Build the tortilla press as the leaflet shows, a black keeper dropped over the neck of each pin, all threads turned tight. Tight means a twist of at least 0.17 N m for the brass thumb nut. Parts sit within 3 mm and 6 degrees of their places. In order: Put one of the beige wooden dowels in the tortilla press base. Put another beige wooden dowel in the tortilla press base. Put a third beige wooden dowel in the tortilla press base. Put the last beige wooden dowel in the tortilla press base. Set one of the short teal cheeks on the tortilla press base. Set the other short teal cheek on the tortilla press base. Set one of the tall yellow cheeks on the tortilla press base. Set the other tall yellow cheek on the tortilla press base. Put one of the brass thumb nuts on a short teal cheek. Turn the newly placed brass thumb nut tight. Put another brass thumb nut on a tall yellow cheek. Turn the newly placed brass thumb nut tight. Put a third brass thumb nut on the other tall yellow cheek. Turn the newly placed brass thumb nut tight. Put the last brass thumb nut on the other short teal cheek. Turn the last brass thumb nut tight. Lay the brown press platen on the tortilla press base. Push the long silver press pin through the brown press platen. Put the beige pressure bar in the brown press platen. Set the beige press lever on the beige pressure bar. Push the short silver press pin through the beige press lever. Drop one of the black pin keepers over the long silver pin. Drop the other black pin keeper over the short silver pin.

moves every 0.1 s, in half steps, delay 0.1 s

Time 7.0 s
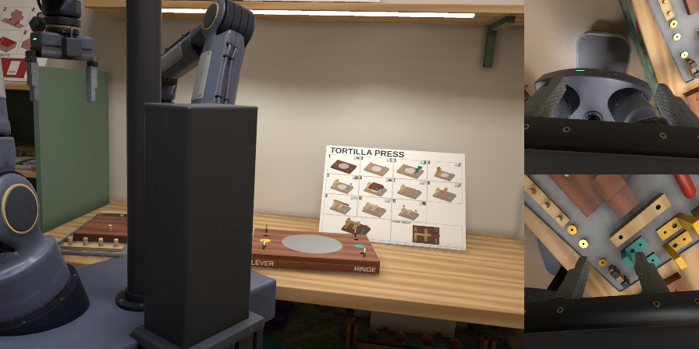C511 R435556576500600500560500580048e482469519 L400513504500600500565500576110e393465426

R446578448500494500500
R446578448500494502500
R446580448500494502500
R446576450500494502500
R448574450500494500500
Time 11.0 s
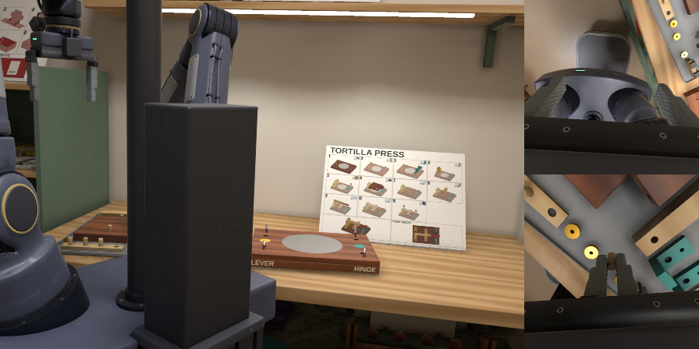C511 R439588564500600500566501575010e474471526 L400513503500600500565500576110e393465426

R605492521500518500500
R606496510500518500500
R605498494500518500500
R602498478502516498500
R603500466502516498500
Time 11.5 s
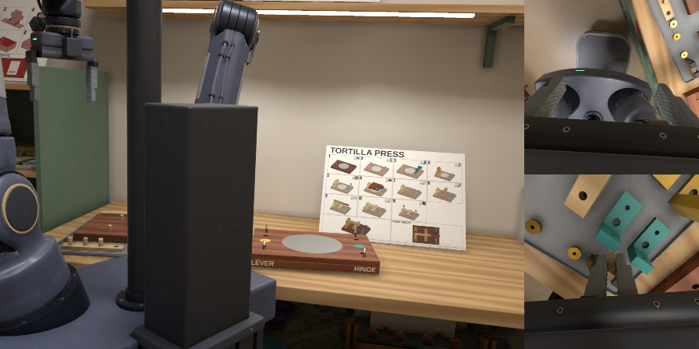C511 R467587567499600500577501563010e485470519 L400513504500600500565500576110e393465426

R601502458500516500500
R599506456500518500500
R597508457500518498500
R597510457500516498500
R595512457500516498500
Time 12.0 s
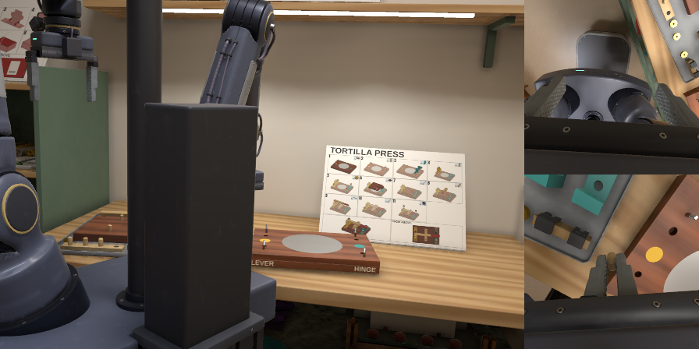C511 R494588556500600500586500550010e493468508 L400513503500600500565500576110e393465426

R573520466500512500500
R543532481500506500500
R521530492500504498500
R507514496500502498500
R502502498
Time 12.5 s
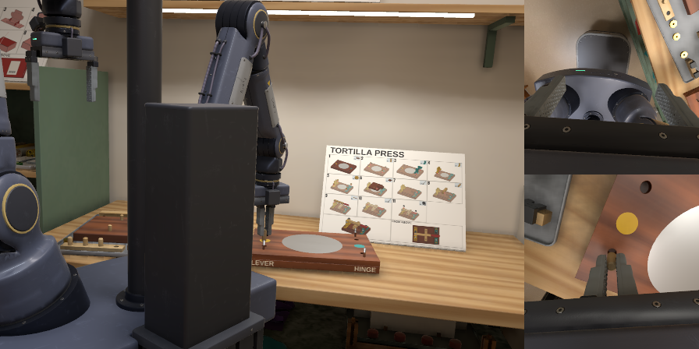C511 R508595551500600500590500543010e490469514 L400513504500600500565500576110e393465426

hold
hold
hold
hold
R499496496
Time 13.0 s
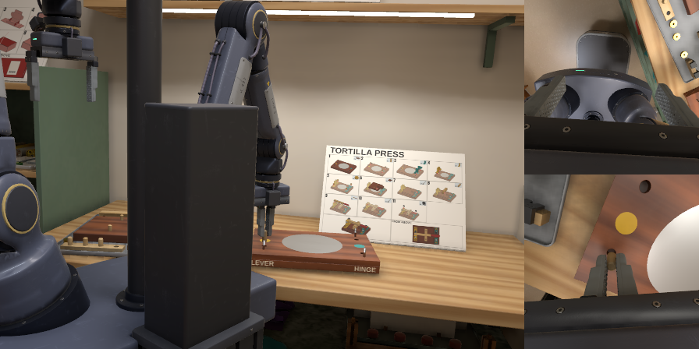C511 R508595551500600500590500543010e489469515 L400513504500600500565500576110e393465426

hold
R499498496
hold
hold
R500508498
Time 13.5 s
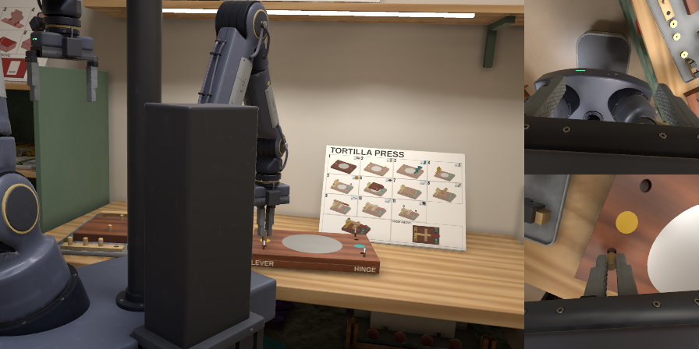C511 R508595550500600500590500543010e489469514 L400513503500600500565500576110e393465426

R500518498502500500500
R501520496
R502516498
R500518498
R500520498
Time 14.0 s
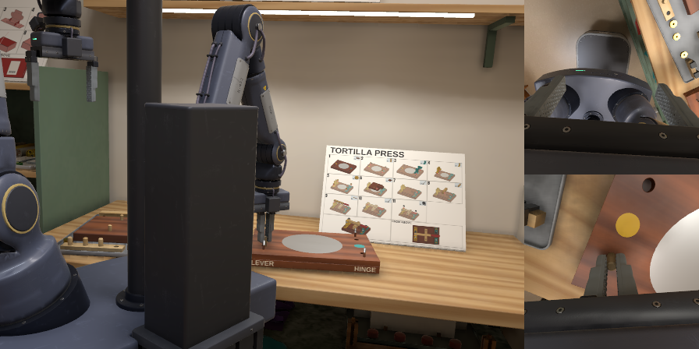C511 R508599550500600501590500543010e487471520 L400513503500600500565500576110e393465426

R499514496
hold
hold
hold
R499500496
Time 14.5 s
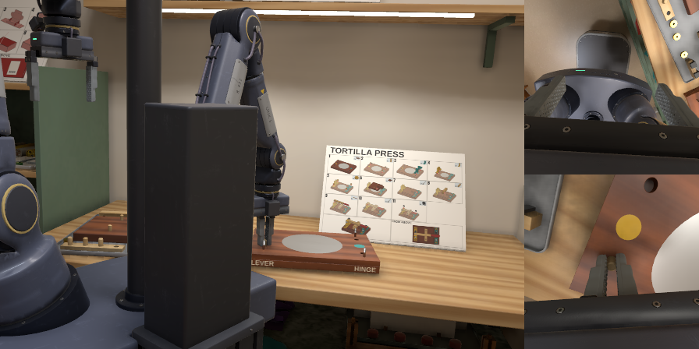C511 R508601550500600501590500544010e486472524 L400513503500600500565500576110e393465426

R499500496500500500512
hold
hold
hold
R498492498500500500510
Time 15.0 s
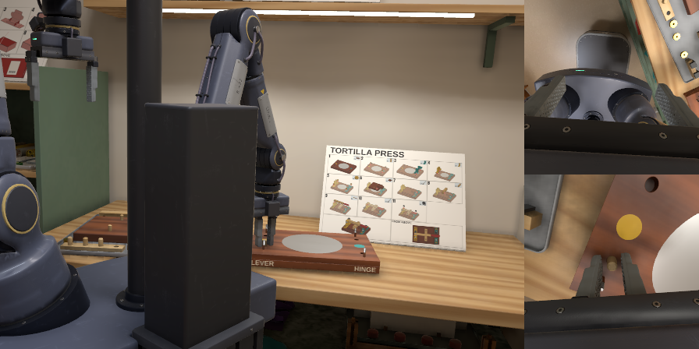C511 R508602550500600501590500543022e486472524 L400513504500600500565500576110e393465426

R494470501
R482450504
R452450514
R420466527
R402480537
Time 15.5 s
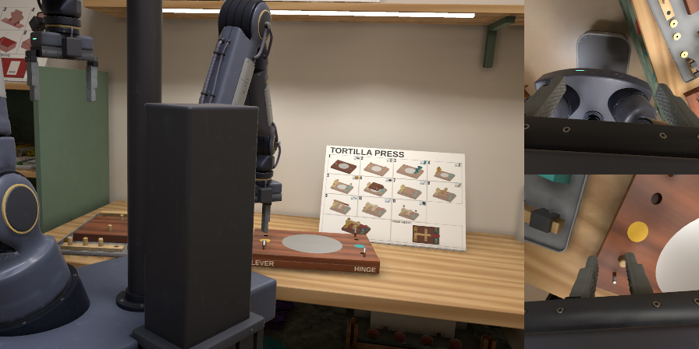C511 R500593553500600501590499544032e491469511 L400513503500600500565500576110e393465426

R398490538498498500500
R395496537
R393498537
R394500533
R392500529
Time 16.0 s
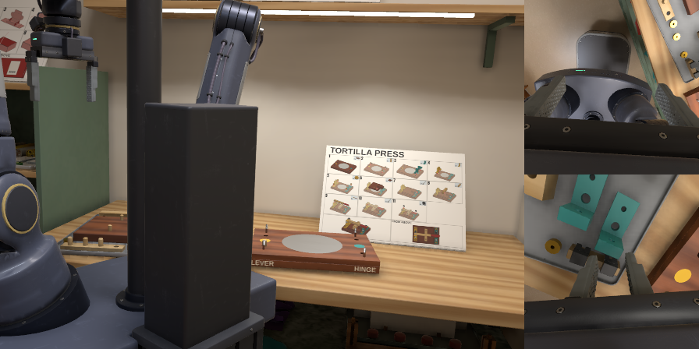C511 R473591564501600500589500545032e487469517 L400513504500600500565500576110e393465426

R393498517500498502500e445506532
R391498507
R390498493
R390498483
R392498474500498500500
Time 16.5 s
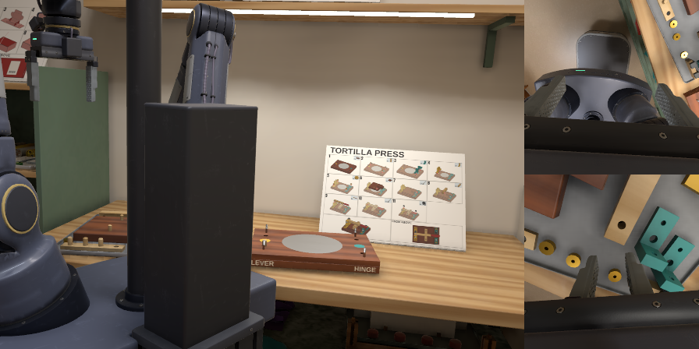C511 R443591566500600500589500545032e472471526 L400513504500600500565500576110e393465426

R391498468
R395498467
R395498467
R395500467500498502500
R404502471
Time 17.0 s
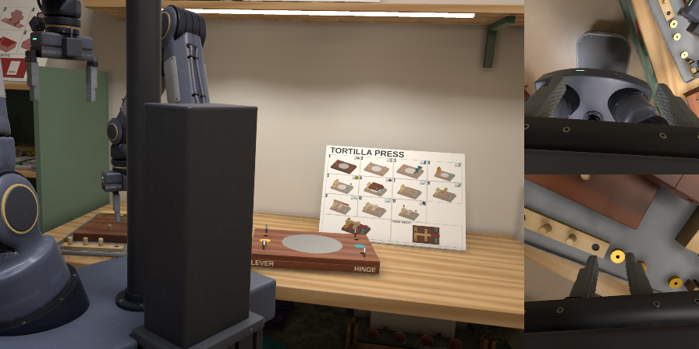C511 R415591558501600500589499546032e456473526 L400513503500600500565500576110e393465426

R432516478
R465528487
R489522494
R498508498
hold
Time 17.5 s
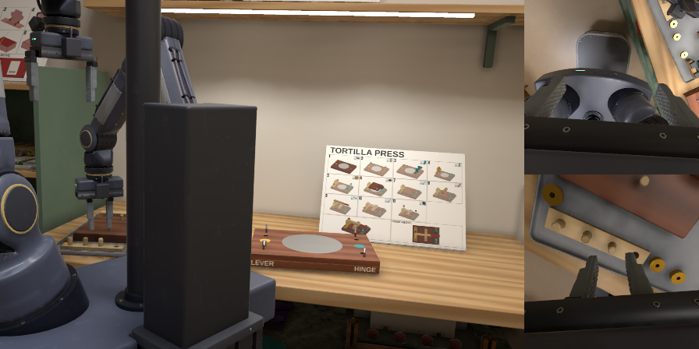C511 R402596555500600500588500547032e443477527 L400513503500600500565500576110e393465426

hold
hold
hold
hold
R504498499
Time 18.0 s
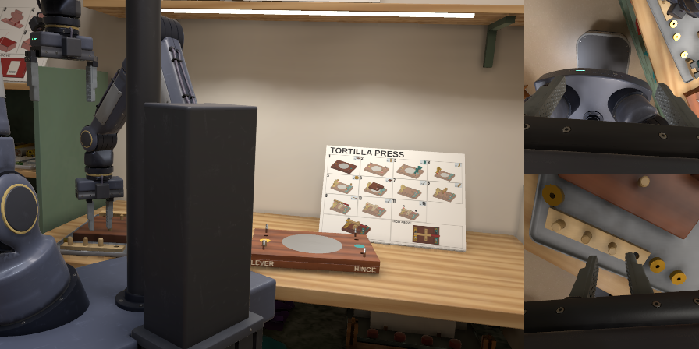C511 R402596555500600500588500547032e443477527 L400513503500600500565500576110e393465426

hold
hold
hold
R500520498
R500542498
